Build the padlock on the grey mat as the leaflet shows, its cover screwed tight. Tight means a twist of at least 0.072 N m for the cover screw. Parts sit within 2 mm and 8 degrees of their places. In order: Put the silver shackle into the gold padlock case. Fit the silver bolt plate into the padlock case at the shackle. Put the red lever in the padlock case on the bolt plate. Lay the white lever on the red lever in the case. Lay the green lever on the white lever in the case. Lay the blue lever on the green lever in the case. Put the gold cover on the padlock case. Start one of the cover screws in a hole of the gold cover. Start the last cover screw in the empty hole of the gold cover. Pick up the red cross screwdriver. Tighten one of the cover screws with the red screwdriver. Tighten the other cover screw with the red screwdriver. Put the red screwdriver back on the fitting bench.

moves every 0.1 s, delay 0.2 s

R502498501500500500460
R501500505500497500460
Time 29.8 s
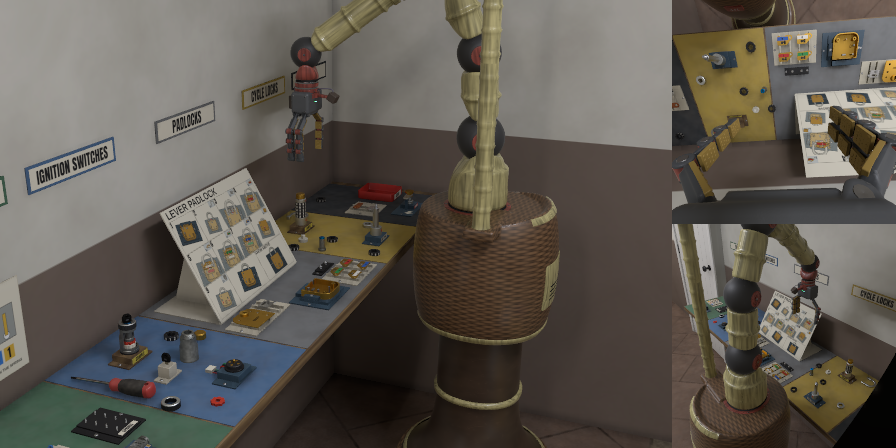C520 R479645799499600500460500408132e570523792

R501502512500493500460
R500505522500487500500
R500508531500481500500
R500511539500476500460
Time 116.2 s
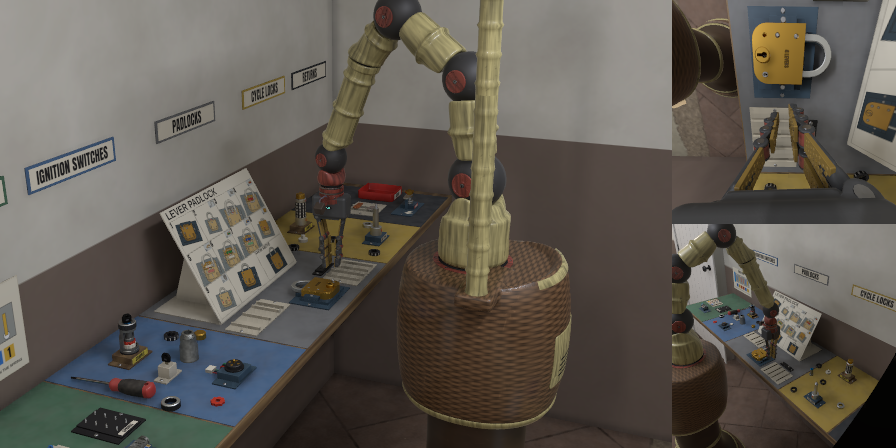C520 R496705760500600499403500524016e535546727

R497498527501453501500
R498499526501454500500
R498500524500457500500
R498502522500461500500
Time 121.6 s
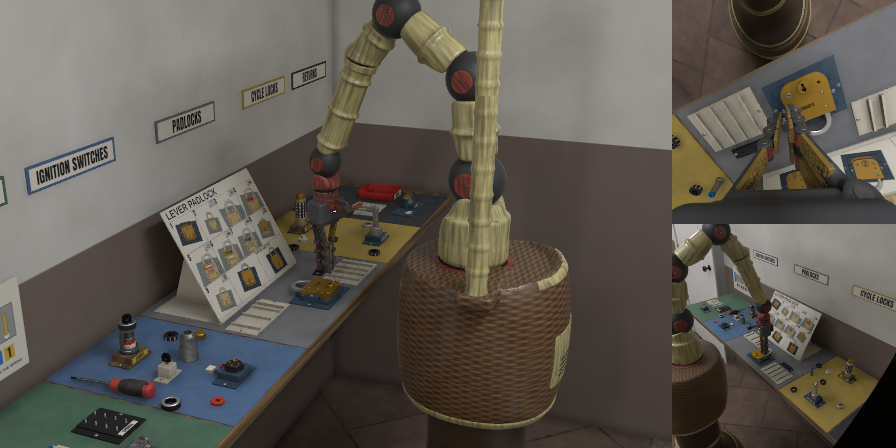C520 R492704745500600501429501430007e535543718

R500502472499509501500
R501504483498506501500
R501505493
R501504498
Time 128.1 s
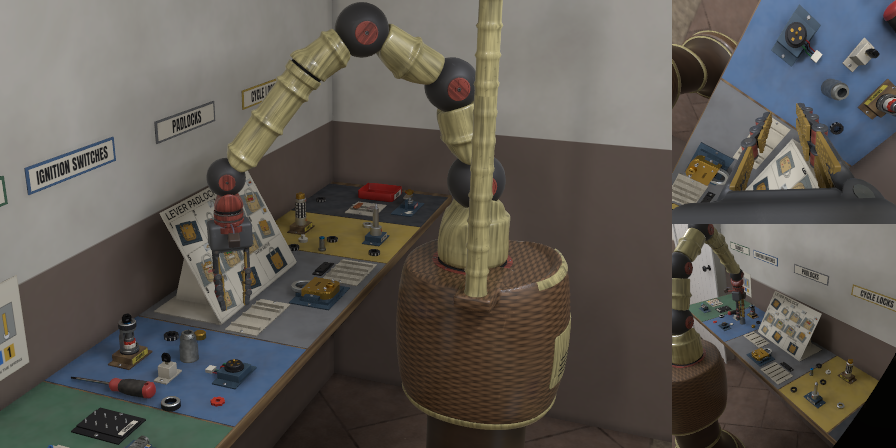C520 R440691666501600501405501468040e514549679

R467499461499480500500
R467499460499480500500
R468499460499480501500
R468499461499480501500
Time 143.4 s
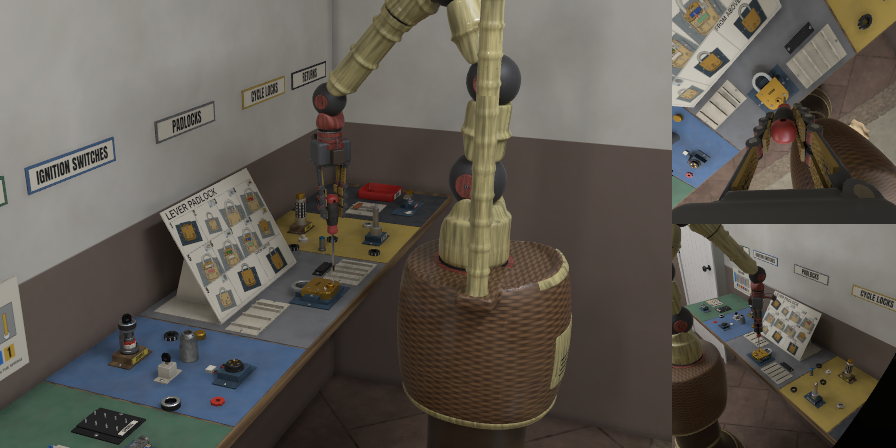C520 R496665741501600500589500546030e561525701

R502508499500503500500
R502505500500503500500
R501504500500504500500
R501502500501513500500
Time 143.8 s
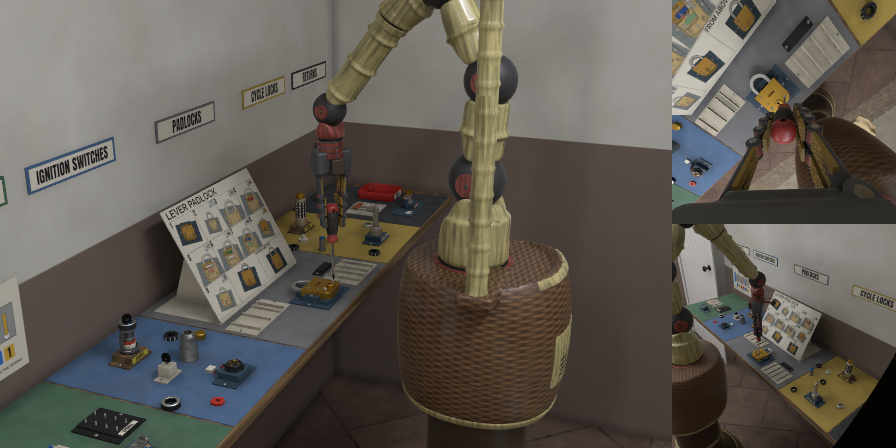C520 R496671740500600500591500541030e558527703

R501500500500525500500
R501500501500538500500
R501500502500548500500
R502500502500553500500
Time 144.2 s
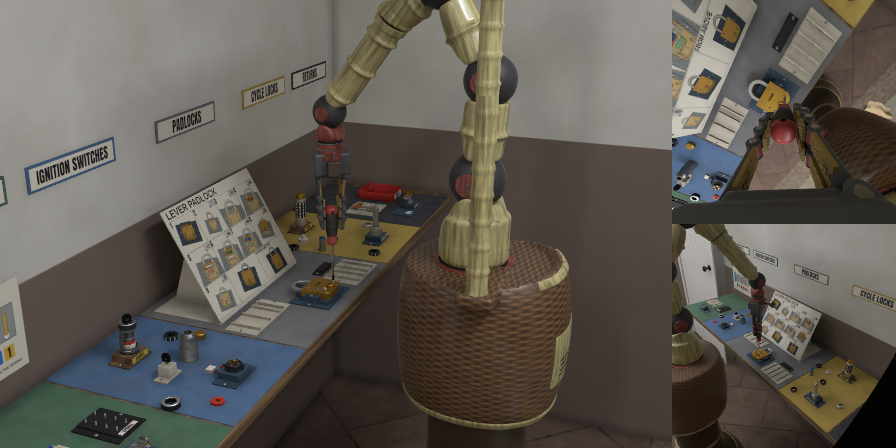C520 R496672741500600500599500515030e557527703

R502500501501554500500
R502500501501554500500
R502500501501554500500
R503500501501554500500
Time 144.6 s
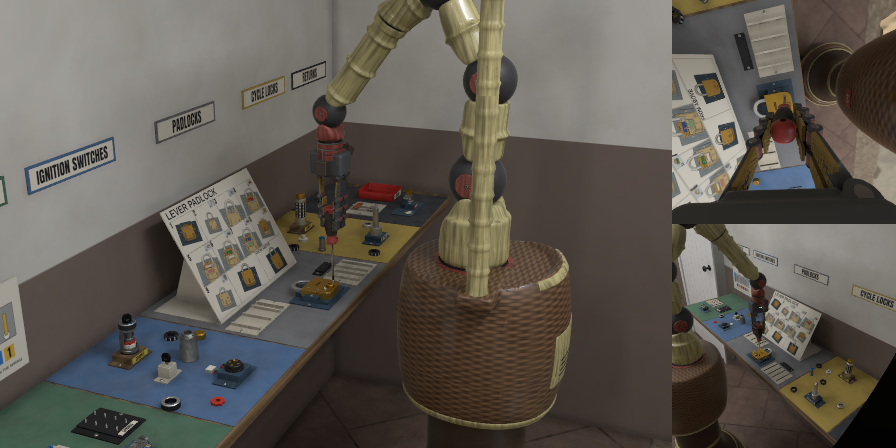C520 R496672741500600500580500441030e557527704

R503500500501554500500
R503500500501554500500
R503500500501553500500
R503500500500553500500
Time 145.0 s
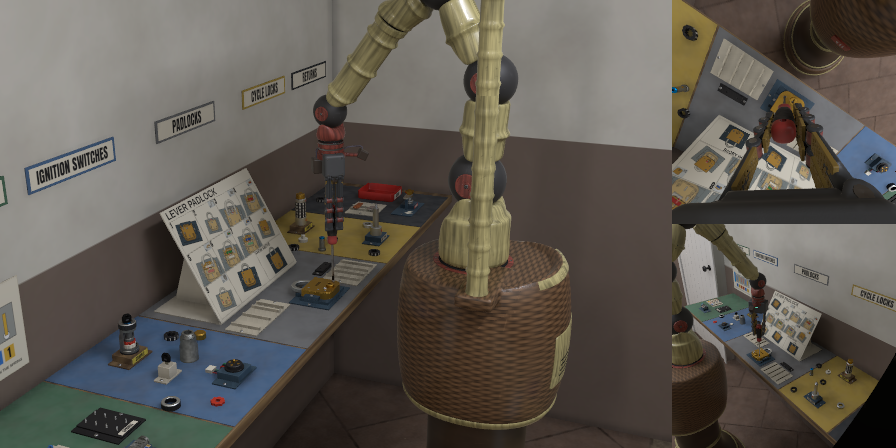C520 R496672741500600500512500401030e557527704

R503500500500554500500
R502500500501554500500
R502500499501551500500
R502500499501539500500
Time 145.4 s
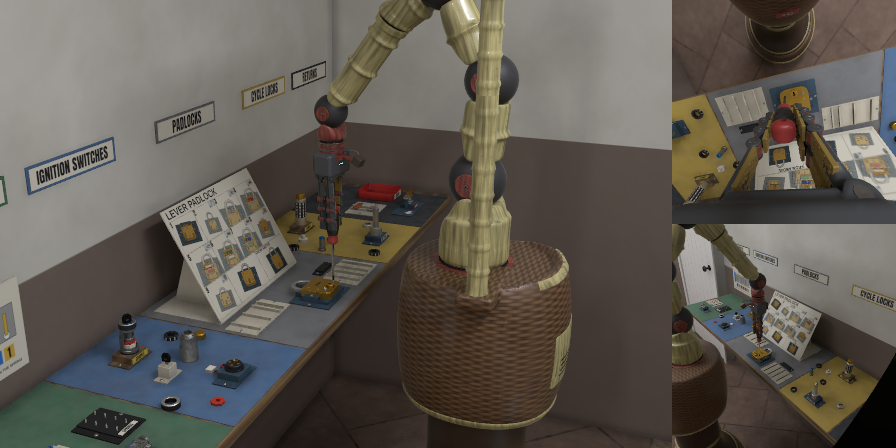C520 R497672741500600500437500422030e557527704

R502500500500526500500
R502500500500519500500
R502500500500518500500
R502500499501518500500
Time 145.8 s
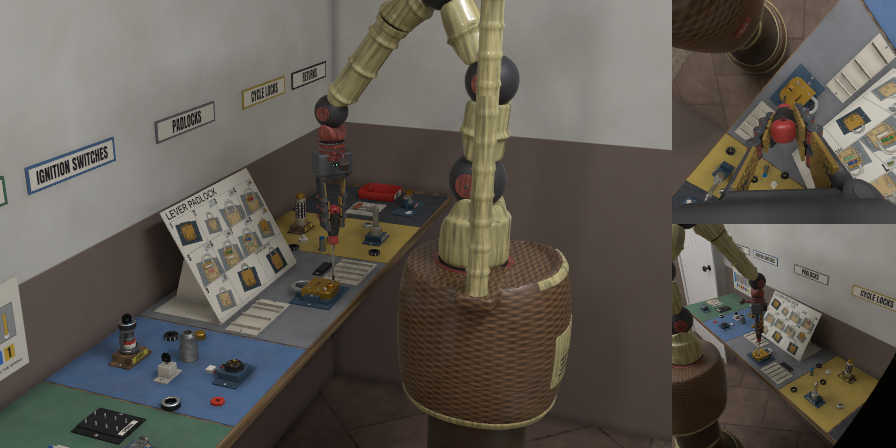C520 R497672741500600500407500464030e558527703

R502500499501520500500
R502500499501532500500
R501500500500546500500
R501500500500552500500
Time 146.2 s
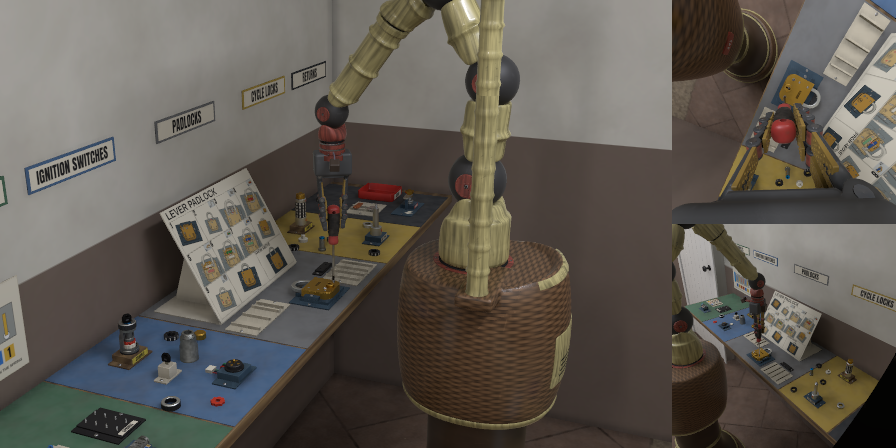C520 R497672741500600500400500494030e558527703

R501500499501554500500
R501500499501554500500
R501500499501554500500
R501500499501554500500
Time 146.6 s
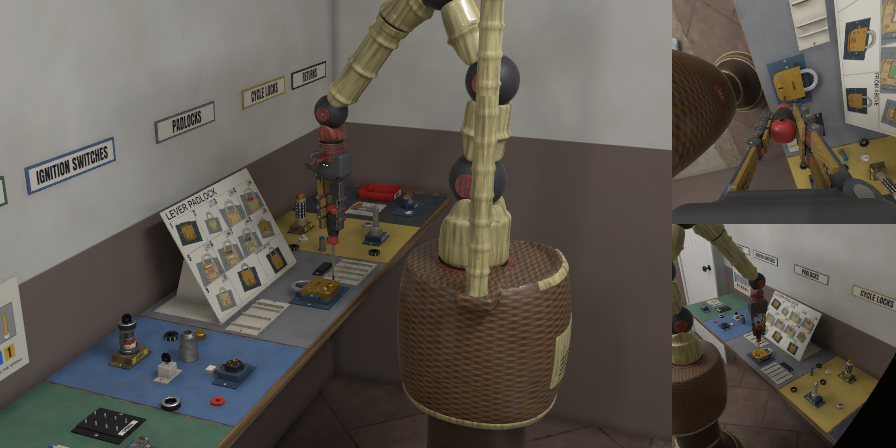C520 R497672740500600500425500566030e558527703

R501500500501552500500
R501500500500543500500
R501500500500532500500
R501500500500518500500
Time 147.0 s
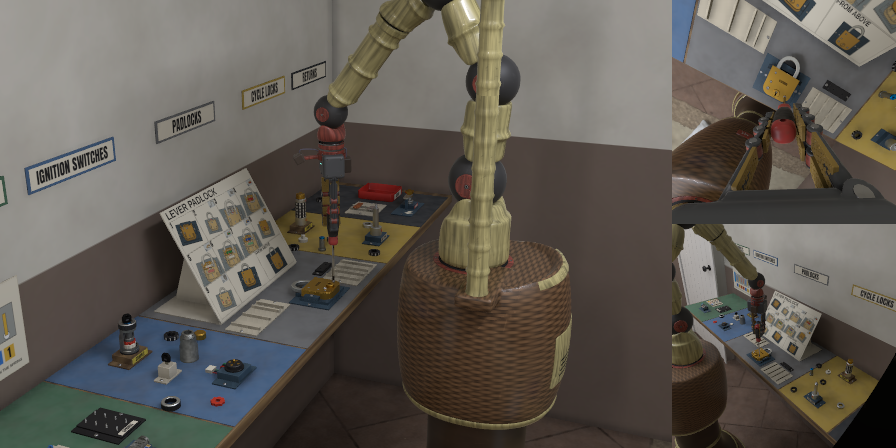C520 R496672740500600500492500600030e558527703

hold
hold
hold
R502498500500488500500
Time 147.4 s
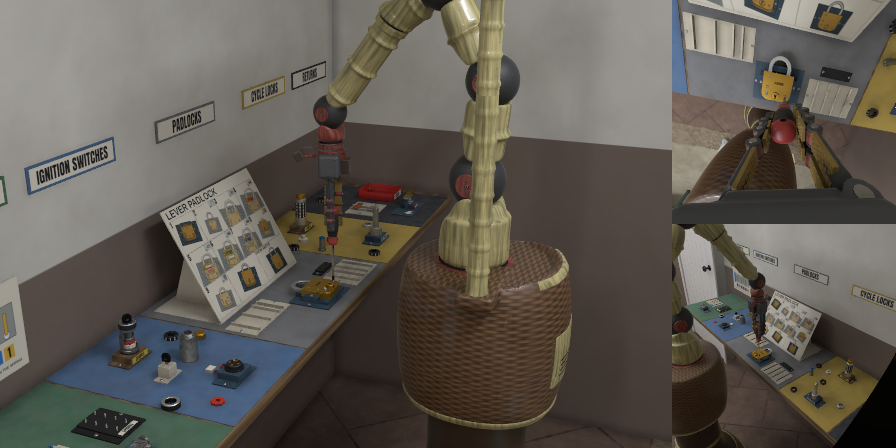C520 R496672740500600500515500599030e558527703

R502496500500474500500
R503496500500461501500
R503497500499451501500
R503498500499447500500
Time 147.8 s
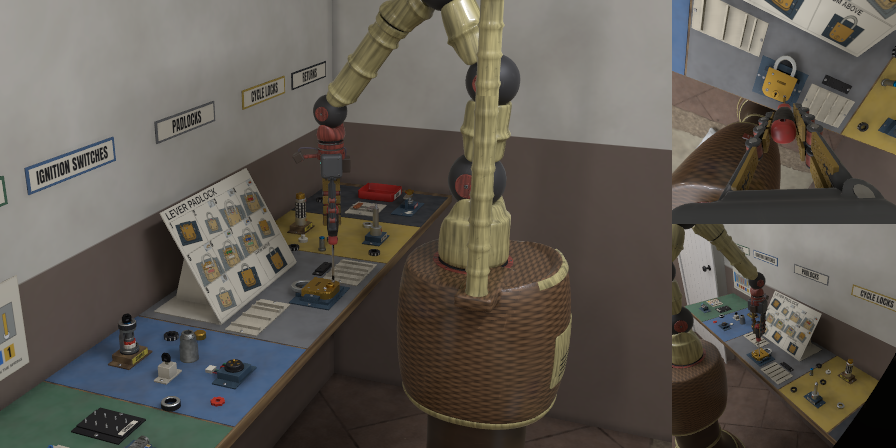C520 R496671740500600500489500599030e558527703

R502498501500447500500
R501499501500447500500
R502498501500447500500
R502498501499446500500
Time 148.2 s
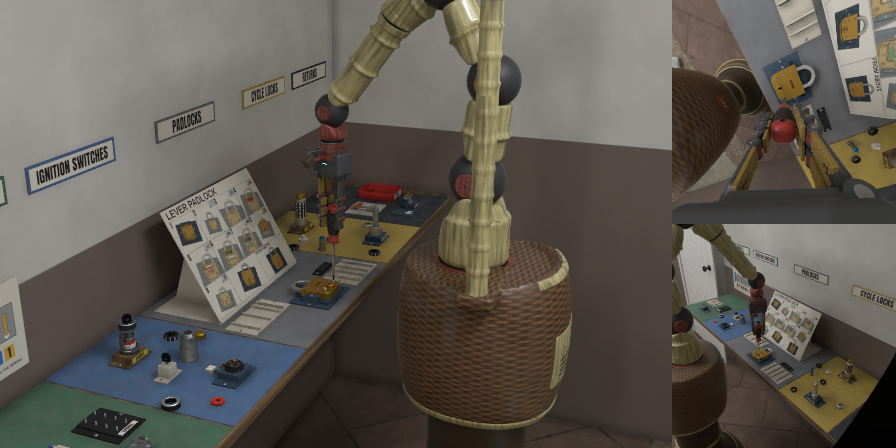C520 R497671740500600500422500562030e559527702

R502498502499446500500
R501499502500446500500
R501499501500446500500
R501498501499447500500
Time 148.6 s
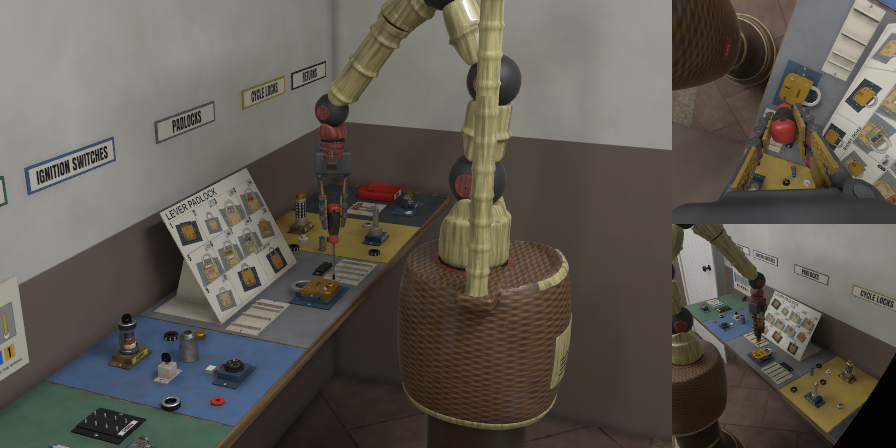C520 R497671741500600500401500486030e559527703

R500498501499447500500
R500499501500446501500
R500499501500446501500e496499503
R500498500500446500500
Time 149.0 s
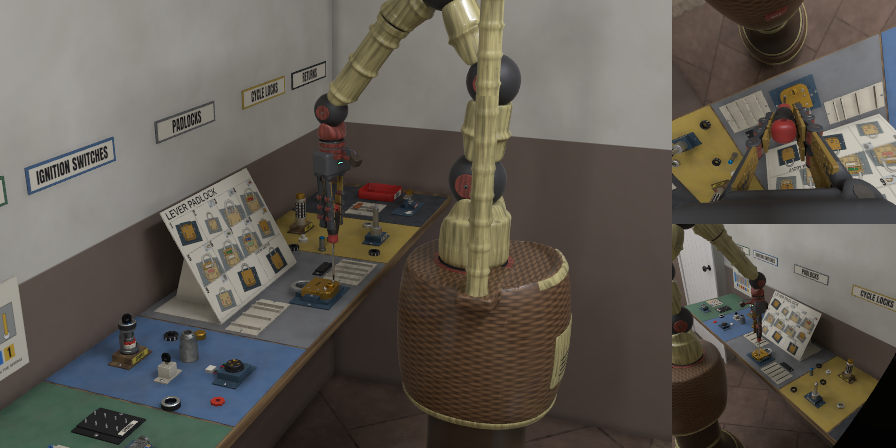C520 R497671741500600500442500419030e558527703

R500498500500446500500
R500499500499446500500
R500498500499447500500
R500498500500447500500
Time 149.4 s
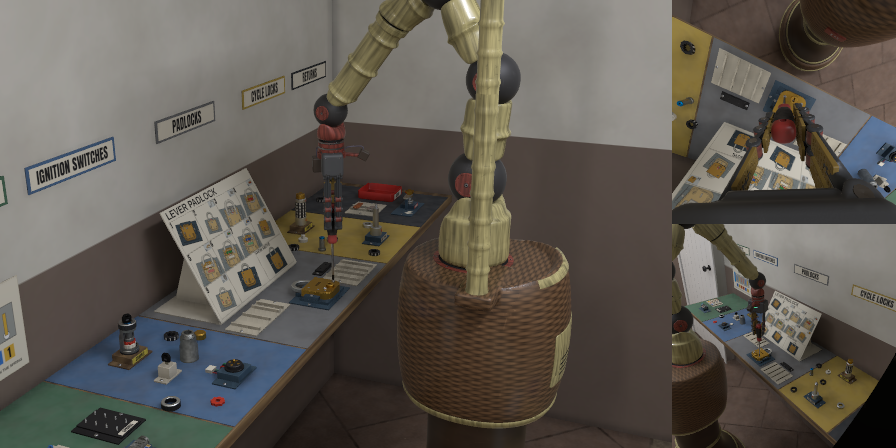C520 R496671741500600500519500402030e558527703

R500498500500446501500
R501498499500446501500
R501498499500448500500
R501498499500457500500
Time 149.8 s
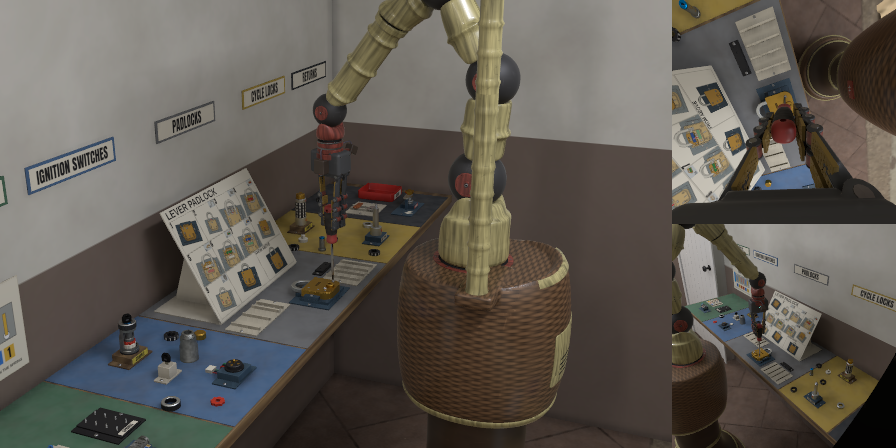C520 R496671741500600500584500446030e558527703

R501499500499468500500
R501499500499482500500
hold
hold
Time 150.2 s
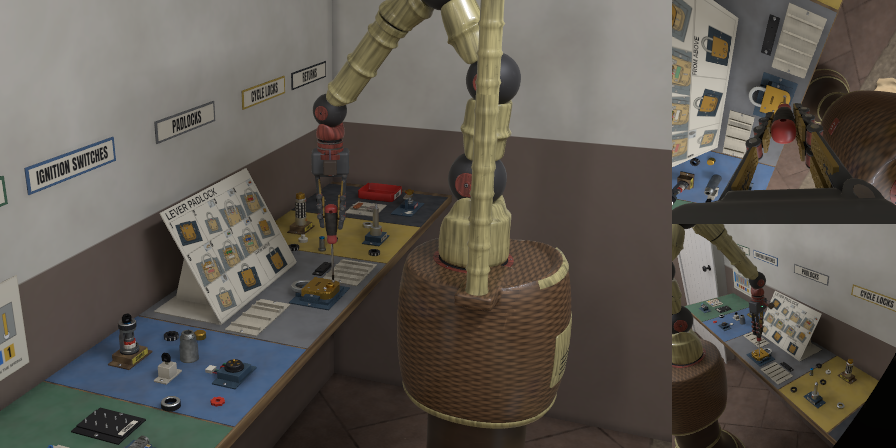C520 R496671741500600500600500501030e558527703

hold
R502500500500505500500
R502503500500512500500
R502502501500520500500
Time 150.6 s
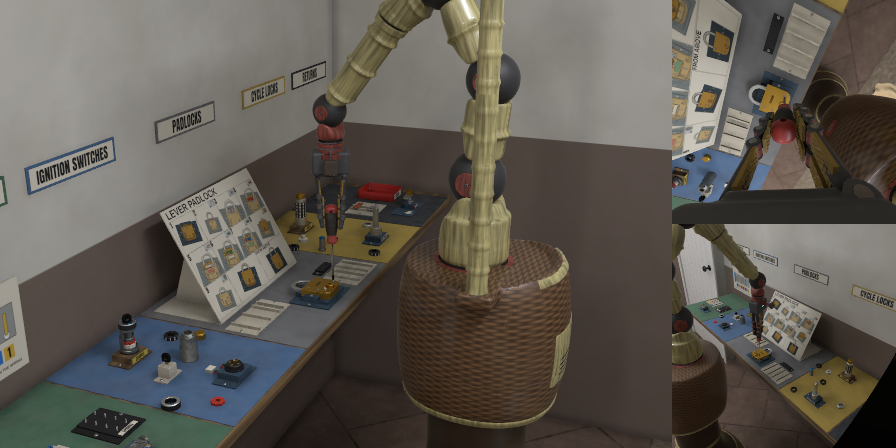C520 R496671741500600500600500502030e558527703

R502500501500528500500
R502500500501538500500
R502500500501547500500
R502500501500552500500
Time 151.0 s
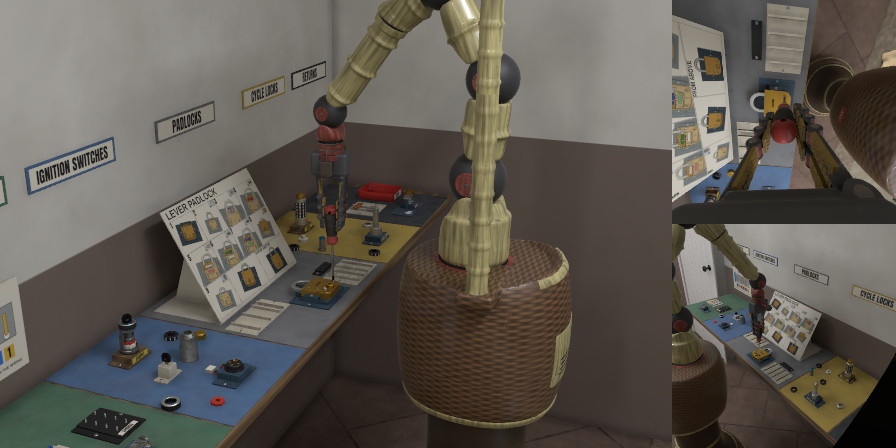C520 R496672741500600500595500468030e557527704

R502500501500553500500
R502500501500553500500
R502500500501553500500
R502500500501553500500
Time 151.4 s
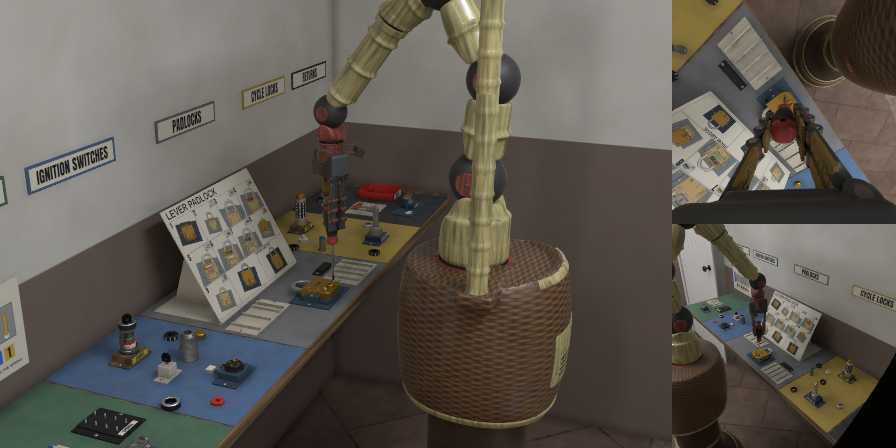C520 R496672741500600500546500411030e557527704

R503500500501553500500
R503500500500553500500
R503500500500553500500
R502500500500554500500
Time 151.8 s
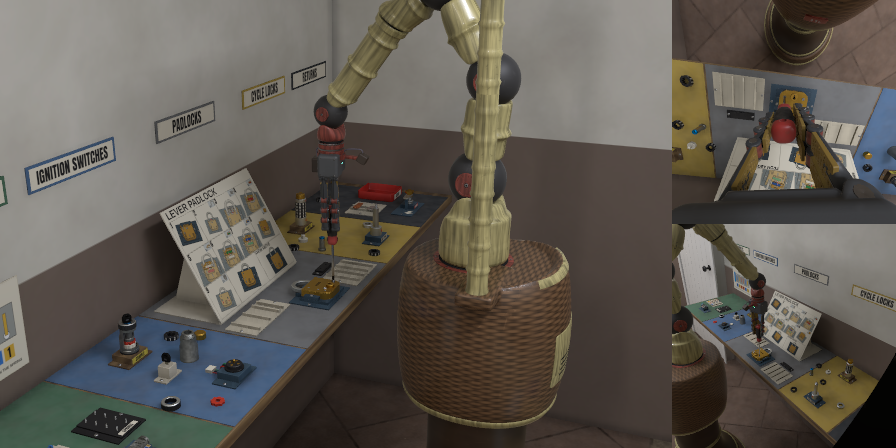C520 R496672741500600500469500405030e557527703

R502500499501554500500
R502500499501553500500
R502500499501553500500
R502500499500553500500
